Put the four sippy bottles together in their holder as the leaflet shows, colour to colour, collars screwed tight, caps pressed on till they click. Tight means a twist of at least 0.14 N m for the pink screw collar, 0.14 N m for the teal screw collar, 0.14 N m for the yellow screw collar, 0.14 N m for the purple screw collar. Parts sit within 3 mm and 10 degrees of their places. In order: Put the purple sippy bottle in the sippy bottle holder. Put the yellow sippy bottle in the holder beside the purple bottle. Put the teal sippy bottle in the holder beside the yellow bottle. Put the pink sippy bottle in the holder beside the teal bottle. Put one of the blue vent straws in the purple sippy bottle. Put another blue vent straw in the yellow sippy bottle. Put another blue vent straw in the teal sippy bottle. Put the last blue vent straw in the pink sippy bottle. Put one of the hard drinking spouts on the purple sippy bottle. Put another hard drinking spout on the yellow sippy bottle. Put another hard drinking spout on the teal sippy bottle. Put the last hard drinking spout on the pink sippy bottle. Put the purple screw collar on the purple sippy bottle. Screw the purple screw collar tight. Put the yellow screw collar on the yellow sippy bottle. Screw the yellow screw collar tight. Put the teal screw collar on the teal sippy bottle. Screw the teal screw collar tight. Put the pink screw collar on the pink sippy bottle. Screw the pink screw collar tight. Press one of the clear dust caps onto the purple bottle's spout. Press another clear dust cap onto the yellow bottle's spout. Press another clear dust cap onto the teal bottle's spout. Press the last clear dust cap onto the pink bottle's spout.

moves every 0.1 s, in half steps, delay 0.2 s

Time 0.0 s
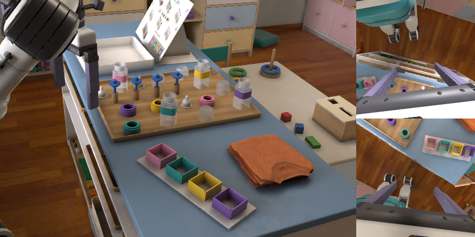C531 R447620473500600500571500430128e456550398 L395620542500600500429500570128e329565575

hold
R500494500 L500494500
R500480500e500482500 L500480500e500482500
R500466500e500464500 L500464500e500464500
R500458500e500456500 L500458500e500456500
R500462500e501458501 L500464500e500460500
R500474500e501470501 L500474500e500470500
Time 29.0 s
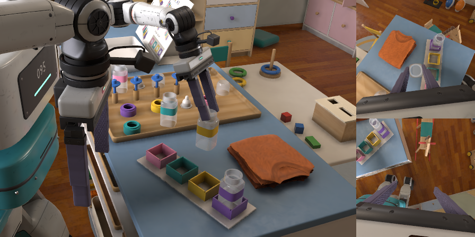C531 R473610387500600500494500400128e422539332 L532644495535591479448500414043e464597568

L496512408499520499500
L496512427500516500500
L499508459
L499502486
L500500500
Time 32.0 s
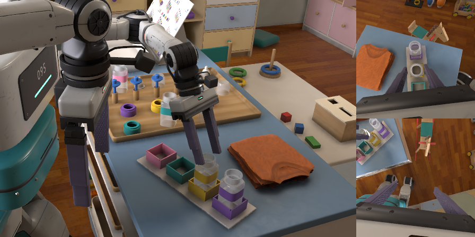C531 R473610387500600500494500400128e422540332 L530656468531591472433500426058e477603554

L465488600502498504500
L464496601503498505500e425486564
L464498601e417486560
L465500603504498504500e414488555
L465502603
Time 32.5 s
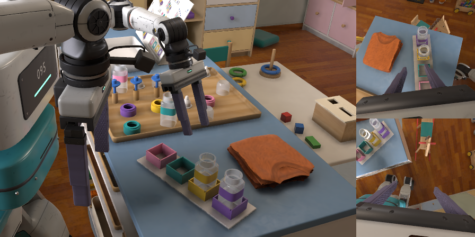C531 R473610387500600500494500400128e422539332 L522650492529592475433500426061e462599568

L465500603503498505500
L464500601503498505500
L465500603504498504500
L464500601504498504500
L464500601504498504500
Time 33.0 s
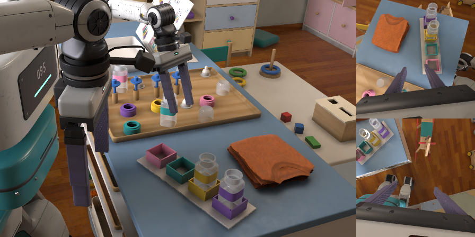C531 R473610387500600500494500400128e422540332 L512650520526594477435500424061e438596580

L465500603503498505500
L466500601
L470500588503498503500e448496502
L475500571503498503500
L487500539
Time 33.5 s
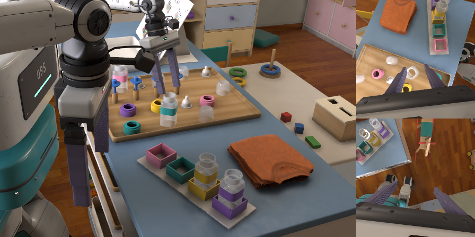C531 R473610387500600500494500400128e422540332 L502650549523595480436500423061e414592583

hold
L500500500
hold
L501502499
L514512491
L525524484
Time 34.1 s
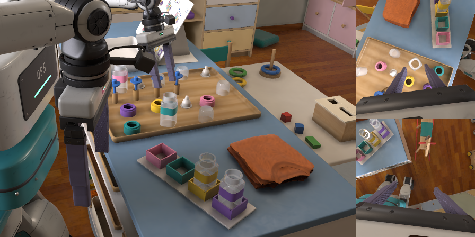C531 R473610387500600500494500400128e422540332 L500650555523595481436500423061e411592583

L522534487
L515538492
L505534497
L501528499
hold
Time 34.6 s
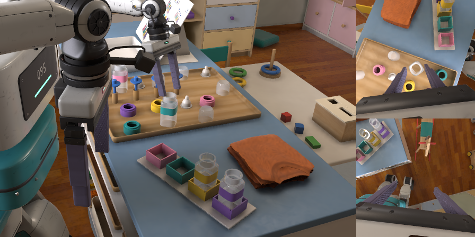C531 R473610387500600500494500400128e422540332 L504657552522596481436500423061e416592583

L500504500
L500500500
L500500500500500500460
L500500500501500501460
L500500500500500500460
hold
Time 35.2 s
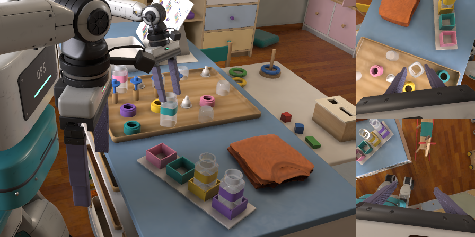C531 R473610387500600500494500400128e422540332 L504661552523596481436500423061e416592583

L500500500500500500460
L500500500500500500490
L500500500500500500490
L500500500500500500490
hold
hold
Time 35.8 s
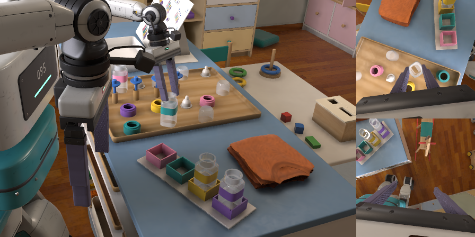C531 R473610387500600500494500400128e422540332 L504661552523596481436500423043e416592583

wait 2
L501472499
L501446493
L504436469500502500500
L509442441500504500500
L512460420501506501500
L514480406500506500500
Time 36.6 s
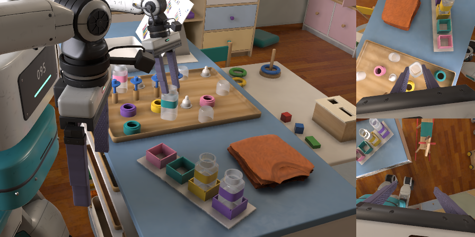C531 R473610387500600500494500400128e422540332 L505652549523595481436500423043e418592583

L515492401500506500500
L515498401499506501500
L515502404497506500500
L514504403499506499500e572504479
L515506401499506499500e579500471
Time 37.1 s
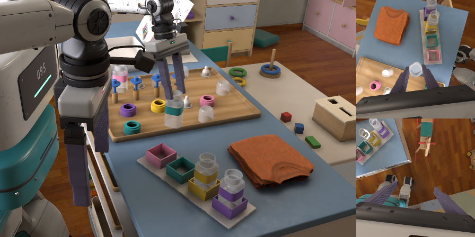C531 R473610387500600500494500400128e422540332 L509646524521596481432500427043e435595581

L515506401500506500500
L515508404500504500500
L514508406499504499500
L512510417499504499500
L510508434499504499500
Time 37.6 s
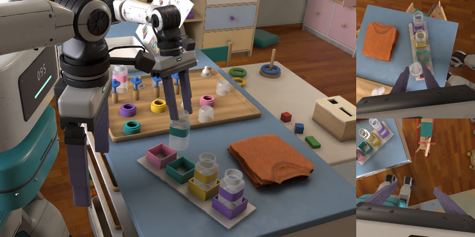C531 R473610387500600500494500400128e422540332 L513648495520596480428500431043e461597569

L505504464
hold
L499500499
hold
L500500500500502500500
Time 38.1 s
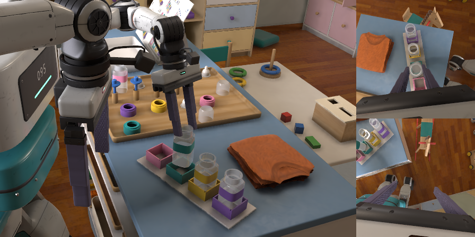C531 R473610387500600500494500400128e422540332 L515649484520596479427500432043e468598564

L500502500500510500500
L500502500500518500500
L500504500500526500500
L500504500500532500500
L499504499500532500500
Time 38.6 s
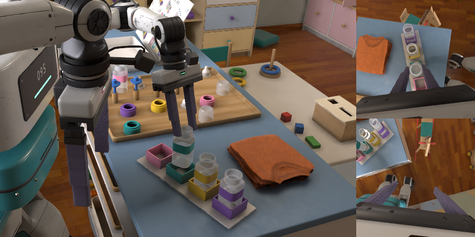C531 R473610387500600500494500400128e422540332 L515649483519596477422500438043e468598564

L499504499500532500500
L499506499500532500500
L500512500500530500500
L500526500500520500500
L500540500500508500500
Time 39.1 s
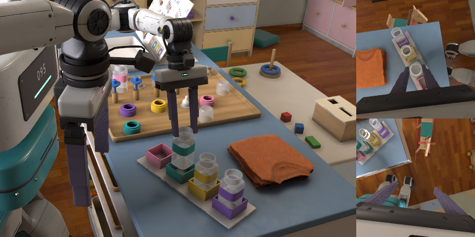C531 R473610387500600500494500400128e422540332 L515651483511596473407500464043e468599564

L500542500500502500500
L500534500
L500518500
hold
hold
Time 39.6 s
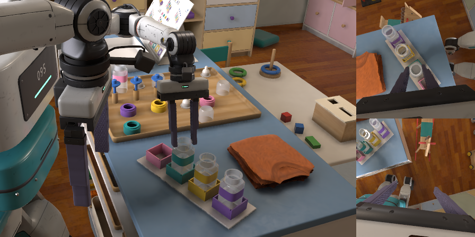C531 R473610387500600500494500400128e422540332 L514660483508596472404500473043e467603564

L500500500500500500515
hold
hold
hold
hold
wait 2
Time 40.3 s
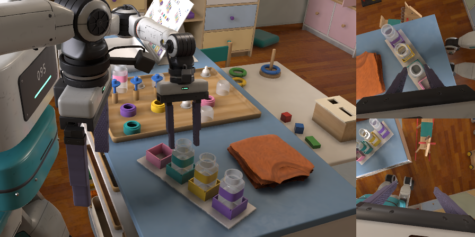C531 R473610387500600500494500400128e422540332 L515660483508596472404500473058e467603564

hold
L496472507
L491448522501500501503
L478452552504498501500e468474527
L462474582506498502500e439474548
L453488598506498502500
L452496599506496502500
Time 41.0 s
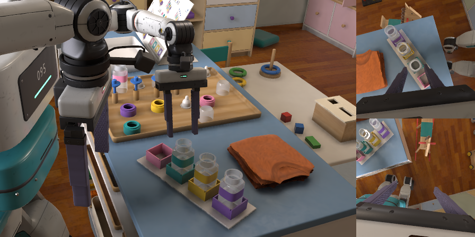C531 R473610387500600500494500400128e422540332 L512653489508596473404500472058e464600567

L454498601506496502500
L452502602507498504500
L454502601507498504500e408482528
L454500601507496504500
L452500599507496504500
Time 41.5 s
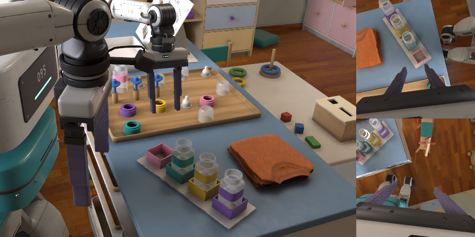C531 R473610387500600500494500400128e422541332 L499651516507597478405500470061e439596580

L452502599509498502500
L454500601509498502500
L454500601507496504500
L454500601507496504500
L454500601507496504500
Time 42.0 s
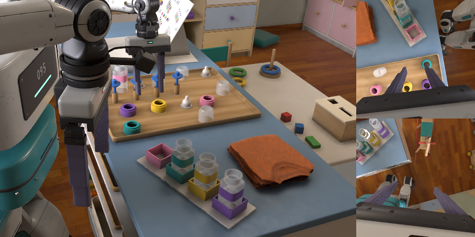C531 R473610387500600500494500400128e422540332 L487651543506599485406501467061e414592583

L454500601507498504500
L454502601507498504500e451496489
L454502601509496502500e452498487
L454500601507496501500e458496487
L454498601507496504500e471496490
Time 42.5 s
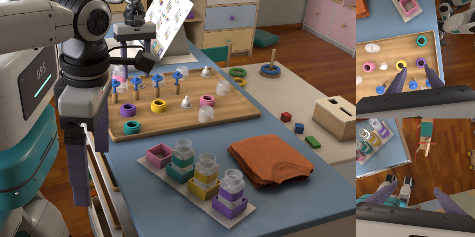C531 R473610387500600500494500400128e422540332 L474651571503599490407500464061e397589581

L455498599507496504500
L454500601507498504500
L453502598509498502500
L460500587507496501500
L467500570506496502500e500502500
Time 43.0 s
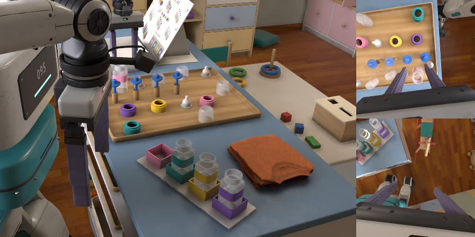C531 R473610387500600500494500400128e422540332 L461651598501600496408500461061e389588578

L481500539
L497500513
hold
hold
L508512485
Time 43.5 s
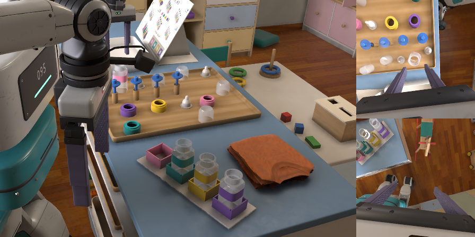C531 R473610387500600500494500400128e422540332 L454651613500600499409500459061e388587578

L514524475
L511534478
L508540485
L504536493
L501526499
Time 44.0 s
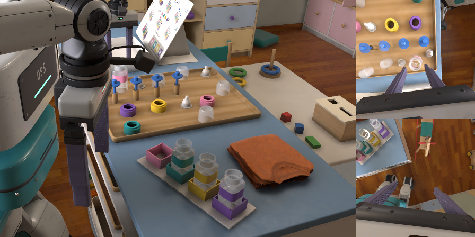C531 R473610387500600500494500400128e422540332 L456657609500600500409500459061e388588578

L500514500
hold
hold
L500500500500500500460
L500500500500500500460
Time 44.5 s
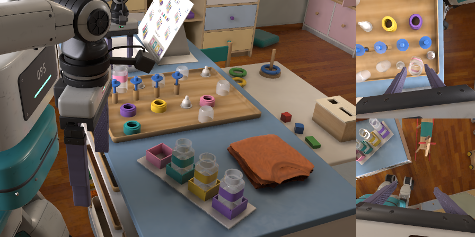C531 R473610387500600500494500400128e422540332 L456662608500600500409500459061e388588578

L500500500500500500460
hold
L500500500500500500460
L500500500500500500490
L500500500500500500490
L500500500500500500490
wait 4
L500470500
L500440497e500500500
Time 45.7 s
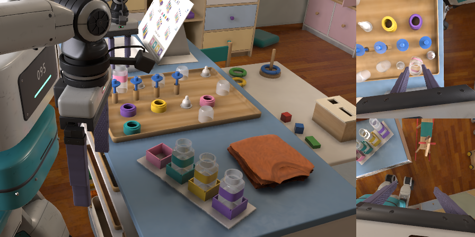C531 R473610387500600500494500400128e422540332 L456662608500600500409500459043e388588578

L504416490500502500500
L509406481500504500500
L515410462500508500500
L522424442500512500500e511480502
L529450425499516501500e513468501
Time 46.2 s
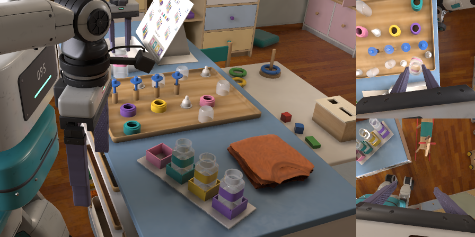C531 R473610387500600500494500400128e422540332 L458642605501600500408501461043e388587578

L534476410499518501500e517472502
L538492403499520501500e523494507
L538498403499520499500
L540500404497520500500
L538500403497520500500
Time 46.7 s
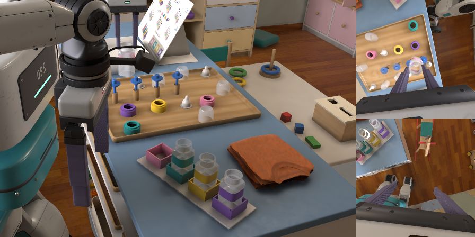C531 R473610387500600500494500400128e422540332 L466633583500600501403500477043e392581578

L539500401499520499500
L538500403499520499500
L538500403497520500500
L540502404499520501500
L540506404500520500500
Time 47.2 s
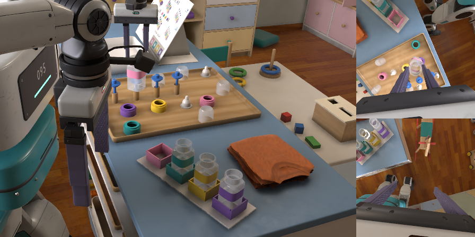C531 R473610387500600500494500400128e422540332 L477633556500600501400500495043e407585582

L537512404499520499500
L535518406497518500500e605534481
L537524407499516501500e602530473
L538532408500516500500e598528464
L536538409499516499500e584520462
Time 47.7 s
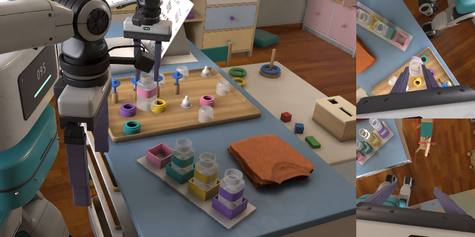C531 R473610387500600500494500400128e422540332 L487636530499600500401499513043e436596581

L534540410499514499500e574502462
L533540414499512499500e567498461
L531538426499512499500e557506463
L525532442499510499500
L514518467
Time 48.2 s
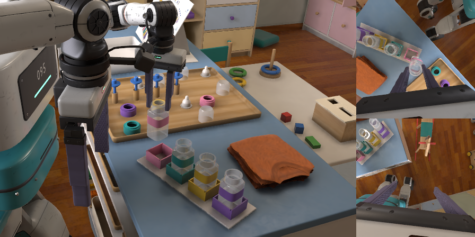C531 R473610387500600500494500400128e422540332 L497647506499600501404499527043e460600570

hold
hold
hold
L500518500
L500536500
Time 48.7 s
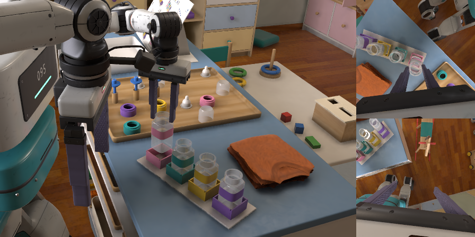C531 R473610387500600500494500400128e422540332 L499650500500600500404500530043e466602565

L500540500
L500536500
L499532501
L499526501
L500514500
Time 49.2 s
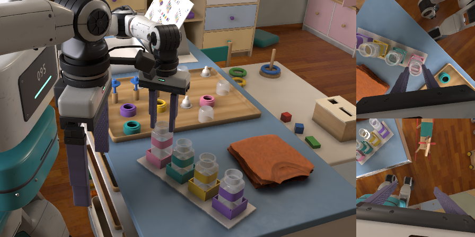C531 R473610387500600500494500400128e422540332 L499659500500600500404500530043e465605565

hold
hold
L500500500500502500515
hold
hold
hold
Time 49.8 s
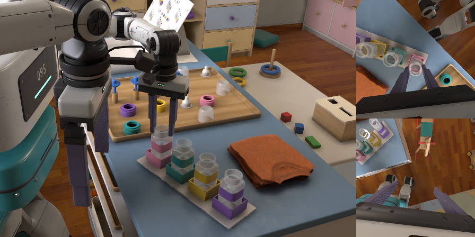C531 R473610387500600500494500400128e422540332 L499661500500600500405500530043e465606566

hold
hold
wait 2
L499474507500496500500
L494450519497492500500
L483454549494484500500
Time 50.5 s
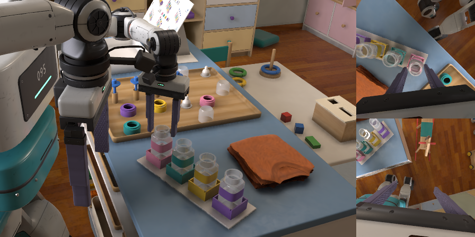C531 R473610387500600500494500400128e422540332 L499661500500600500405500530058e465606566

L474476581493476502500
L468492597492472503500
L466500598492470503500
L468504597492468501500
L469506598492468501500
